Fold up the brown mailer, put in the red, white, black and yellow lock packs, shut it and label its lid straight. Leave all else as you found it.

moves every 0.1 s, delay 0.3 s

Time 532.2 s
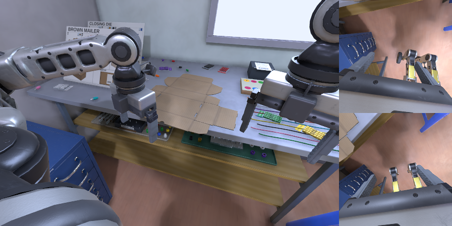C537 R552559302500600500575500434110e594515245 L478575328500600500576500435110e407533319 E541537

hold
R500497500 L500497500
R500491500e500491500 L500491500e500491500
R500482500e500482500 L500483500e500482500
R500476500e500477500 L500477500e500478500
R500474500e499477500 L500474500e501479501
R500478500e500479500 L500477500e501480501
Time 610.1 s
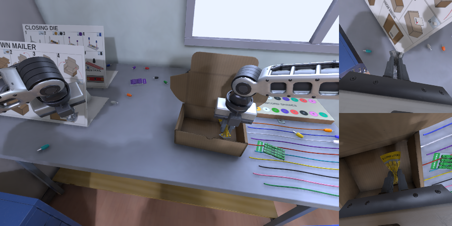C543 R549609339503599513597500475013e598528289 L424585342468584544583502556010e385547276 E502543

R500502500 L557500506496514499500e533503529
L557499505496514498500e535501527
R499498500 L558499505496514498500
R498491500 L558499505496514499500
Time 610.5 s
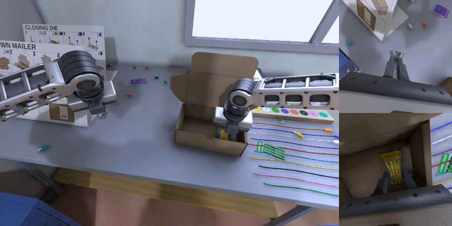C543 R549614339503599513597500475042e598530290 L449584344479588544593503538010e399549290 E502543

R496480501500500500532 L557499505496514499500
R496466501 L557499505496514499500
R498456500e504477495 L557499505496514499500
R505451496e510474489 L557498505496514498500
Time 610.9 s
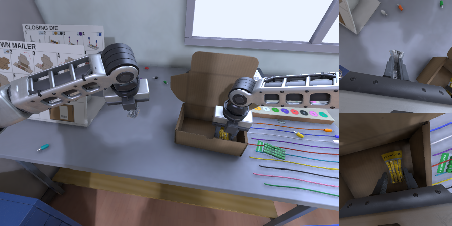C543 R549611339503599513597500475042e598528289 L474584346489591541598504517010e416550300 E502543

R515453489e517476482 L557499505496514498500
R530467478500500500500e529486471 L556501504496514499500
R543483470 L553504504497513499500
R549492466 L546515503497511499500
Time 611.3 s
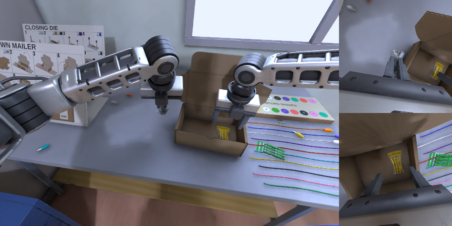C543 R549592338503599513597500475074e603518285 L499584348499593536600502496010e436548305 E502543

R549493466 L535528503498509499500
R546493467 L519543502499505499500e515516494
R543493469 L506552500e504522493
R532495477 L500547500e500520494
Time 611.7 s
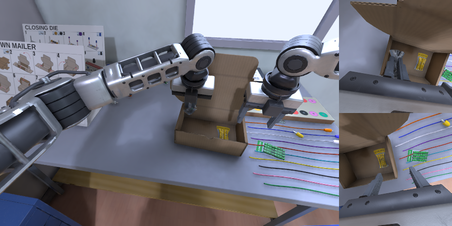C543 R568584325503599514597501475074e619519265 L521588350506595530597501478010e453548305 E502543

R520498486 L499536500
R509499494 L499525500
R503500498 L500517500500500500532
L500509500
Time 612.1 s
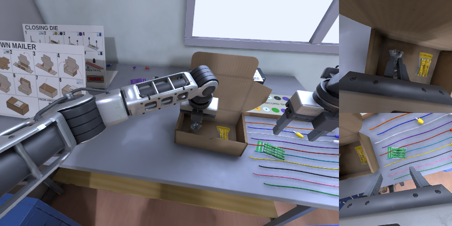C543 R584581314503599514597501475074e626523249 L524607350508595530597500475010e455556303 E502543

hold
hold
hold
hold
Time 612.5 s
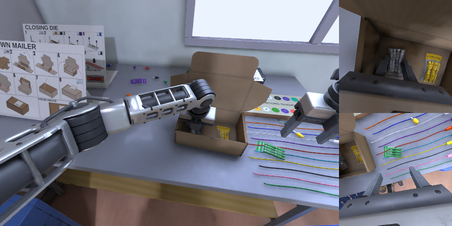C543 R585581313503599513597500475074e627523248 L524614350508595530597500475042e455558302 E502543

L500498500
L502491500
L504482499500500500532
L505470499
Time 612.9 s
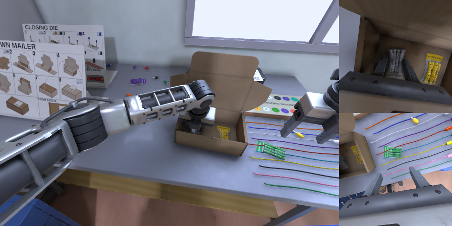C543 R585581313503599513597500475074e627523248 L524614350508595530597500475042e455558302 E502543

L503460499
L499451499501499500500
L489449500502498500500
L472454500503495500500e474479508
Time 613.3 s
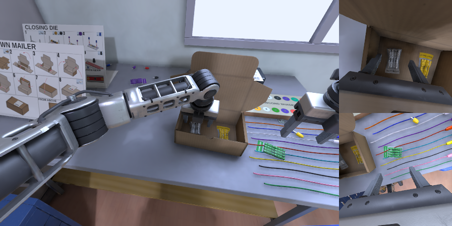C543 R585581313503599513597500475074e627523248 L526601350508595530597500475074e456553304 E502543

L456462500505493500500
L448468501507491501500
L446471501507491501500
L445472500507491500500
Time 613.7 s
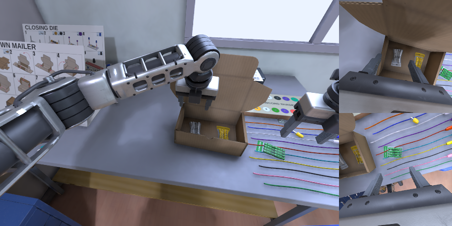C543 R585581313503599513597500475074e627523248 L515581350506593535598501481074e445545307 E502543

L444472500508490500500
L444471500508490501500e457489490
L444471500507490501500e460487488
L444471500507490501500e457483484
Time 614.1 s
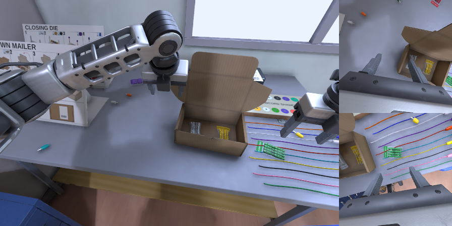C543 R585582313503599513597500475074e627523248 L491569349500589547600503495074e425542305 E502543

L445470500507491501500e458477481
L445471500507491501500e460482478
L445471500507490500500e465487477
L445470500507490500500
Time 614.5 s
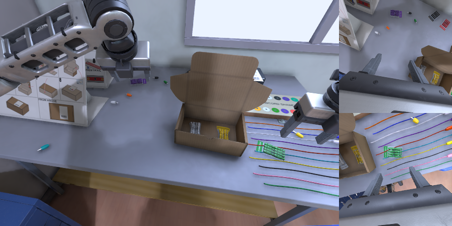C543 R585582313503599513597500475074e627523248 L467556349492583556599503510074e407535298 E502543

L445470500508491501500
L448472499507491501500
L454475499506492501500
L466482500505494501500
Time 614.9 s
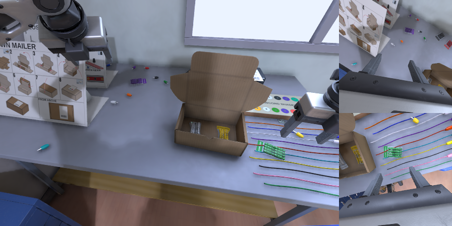C543 R585581313503599513597500475074e627523248 L443542349483576563597501524074e392530287 E502543

L479489500503496500500
L491495500
hold
hold
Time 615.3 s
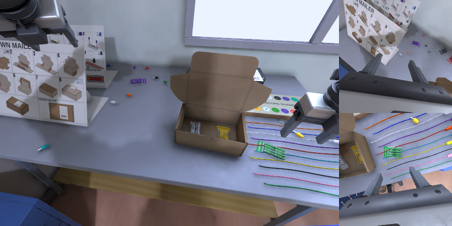C543 R585581313503599513597500475074e627523248 L427534349477571566594500533074e385529279 E502543

hold
B500500497
B502500490
B505500480
B508500469
R501500500 L501500501 B510500459
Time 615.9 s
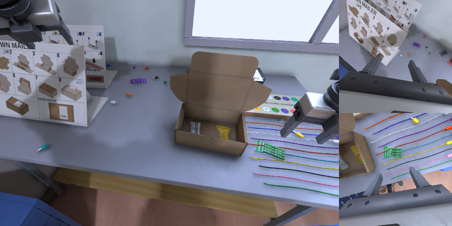C543 R585581313503599513597500475074e627523247 L427534349477571566594500533074e386528280 E503543

L501500501 B512499451
B514499443
B516499436
L501500500 B517499430
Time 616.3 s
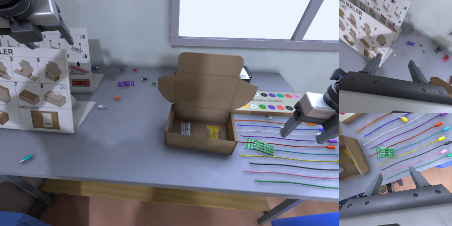C543 R585581313503599513597500475074e628523246 L427534349477571566594500533074e387528282 E503543

R501500500 L501500500 B518499426
B519499423
B520498421
B520498420
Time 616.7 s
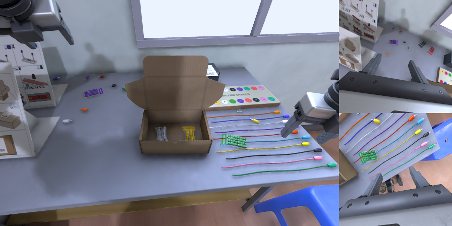C543 R585581313503599513597500475074e628523245 L427534349477571566594500533074e388528284 E503543

B519499421
R500500499 B519499424
B518499427
B517499432
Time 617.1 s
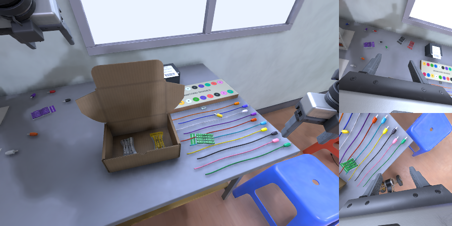C543 R586581313503599513597500475074e628523244 L427534349477571566594500533074e387528284 E502543

B515499438
R499500500 B513499446
B511499454
B509500463
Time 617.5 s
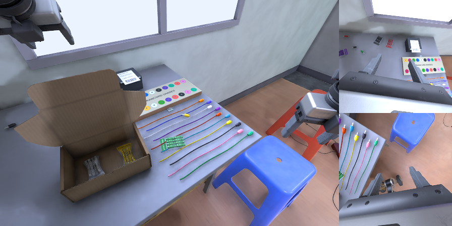C543 R586581312503599513597500475074e627524245 L427534349477571566594500534074e387528283 E502543

L499500499 B507500472
R499500501 B505500482
B502500492
L499500500
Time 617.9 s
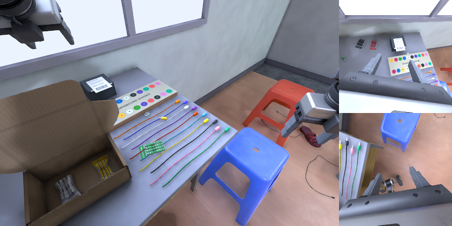C543 R585581313503599513597500475074e627524247 L427534349476571566594500534074e386528281 E502543

hold
hold
hold
hold
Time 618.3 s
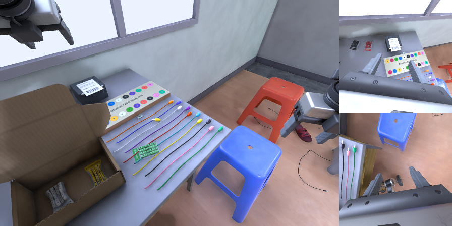C543 R585581313503599513597500475074e627523248 L427534349477571566594500534074e385528279 E502543

hold
L493502500
L483506501
L469511501499499500500
L457515502
